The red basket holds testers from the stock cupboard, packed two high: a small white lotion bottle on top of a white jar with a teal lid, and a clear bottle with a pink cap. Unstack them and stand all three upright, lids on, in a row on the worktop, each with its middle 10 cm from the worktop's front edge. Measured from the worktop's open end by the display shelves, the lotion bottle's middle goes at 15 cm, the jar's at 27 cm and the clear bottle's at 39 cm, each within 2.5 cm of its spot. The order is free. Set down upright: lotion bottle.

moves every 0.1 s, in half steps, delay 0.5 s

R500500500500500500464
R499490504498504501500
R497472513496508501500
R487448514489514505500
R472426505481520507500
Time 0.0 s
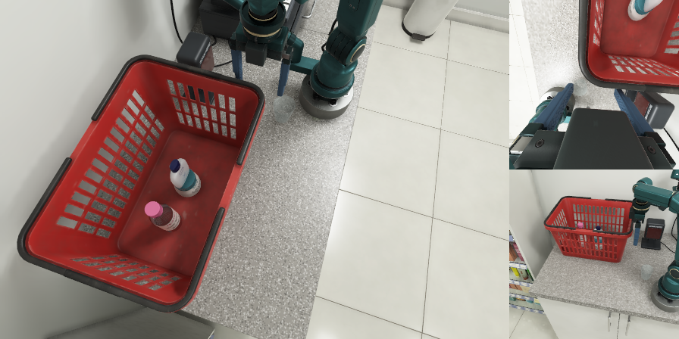C569 R506621344500600500405500532080

R449424480476520510500
R427436449473518513500
R412464424471512514500
R404494409473508513500
R404522403474506513500
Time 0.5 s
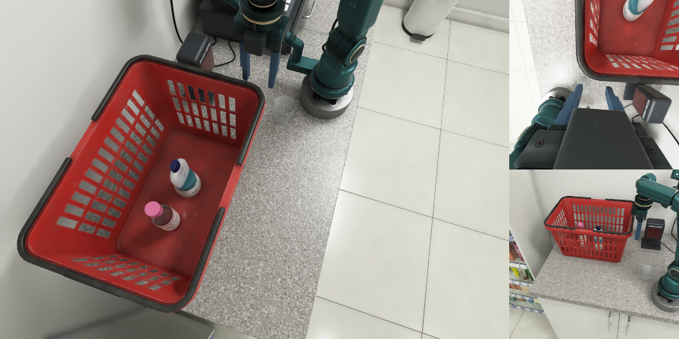C569 R504614345498600495407500538044

R404542403478504512500
R409556406478504512500
R410566410480504511500
R415570413482504511500
R418572416482502511500
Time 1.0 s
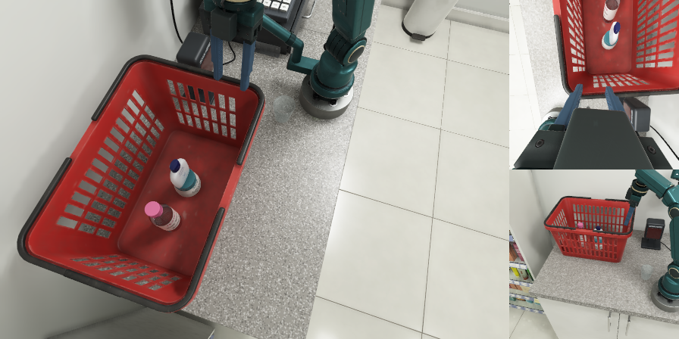C569 R488608332489597478411500546044

R426566422484502510500
R434560430484502508500
R445548442487504507500
R457538453489502507500
R471526468491502506500
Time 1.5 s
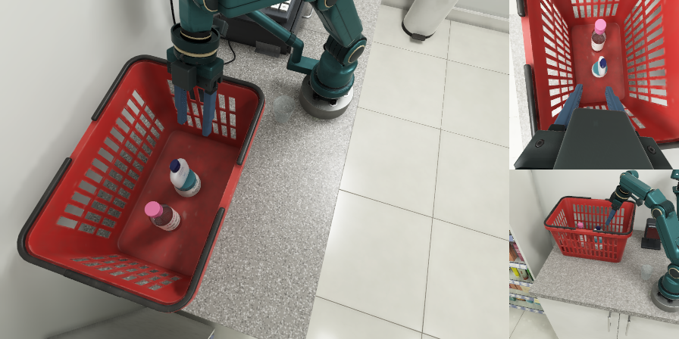C569 R470620314482592466412500548044

R483516482
hold
R497502497
hold
hold
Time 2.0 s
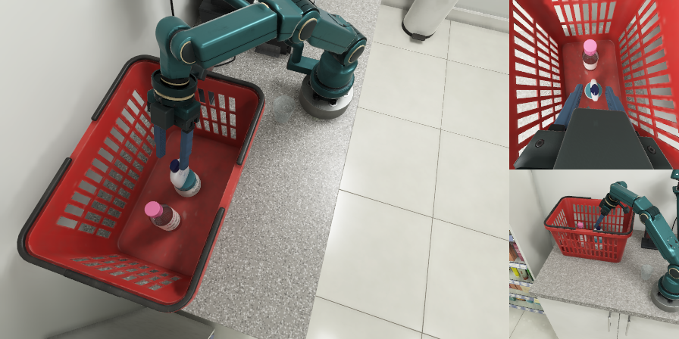C569 R460629304477588459413500549044

R500502500
R500514500502494499500
R502530499502488499500
R502554499503480497500
R504570499505476497500
R504576501505476497500
R502574501504480499500
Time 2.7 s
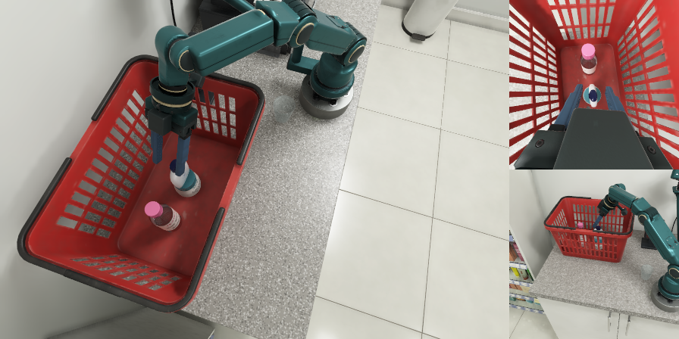C569 R459630302476587458413500549044

R502562499502486499500
R500548500
R500528500500496500500
hold
hold
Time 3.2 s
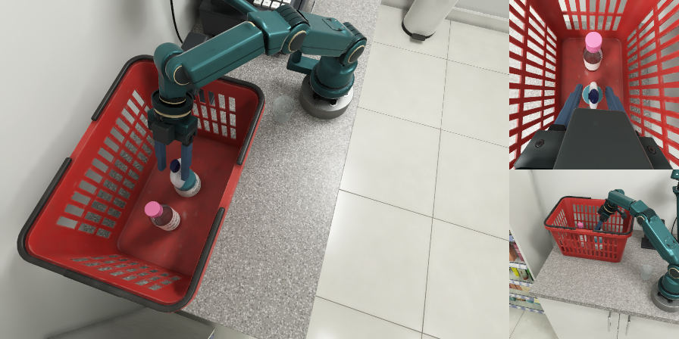C569 R459642302483589457407500537044

R500502500500500500484
hold
hold
hold
R500500500500500500488
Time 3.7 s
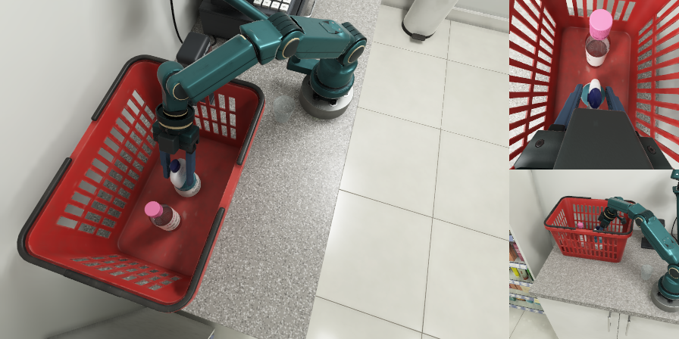C569 R459649302485589457405500533044

hold
R500498500
R500484500
R500470500
R500458500
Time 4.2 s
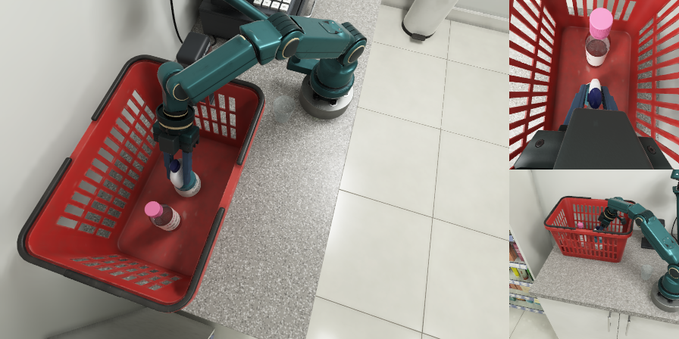C569 R459649302485589457405500533018

R500456500
R500468500500500500497
R500482500
hold
hold
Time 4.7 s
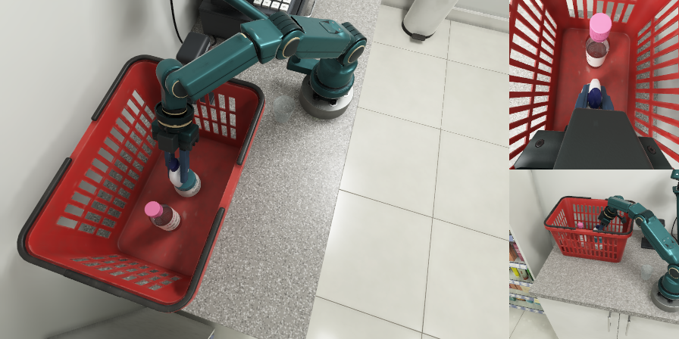C569 R459646302485589457405500533019

hold
hold
hold
R506478498500502500496
R512454497500506500500
R525424493500514500500
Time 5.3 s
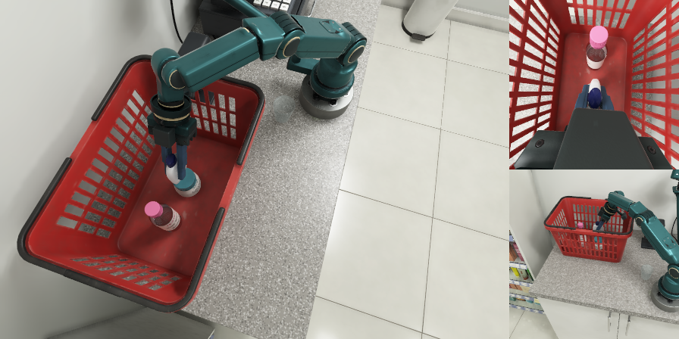C569 R459642302485589457405500533019

R541404489500524500500
R558390491500530500500
R567380497500532500500
R574378507500528500500
R580378514499524498500
R589384516
R597394508
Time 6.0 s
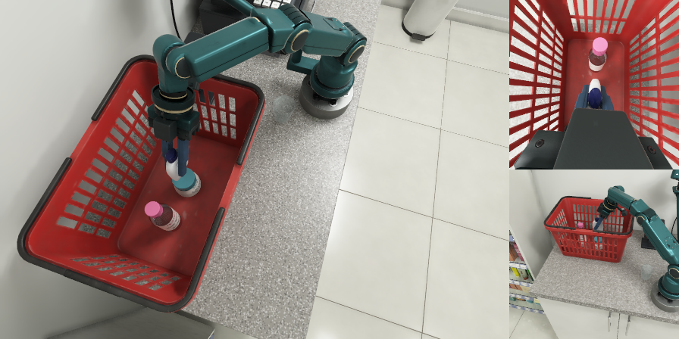C569 R464630301481589458409500541018

R607418482500498500500
R614446456500494500500
R615482426500488500500
R609510410499486498500
R593540397499486498500
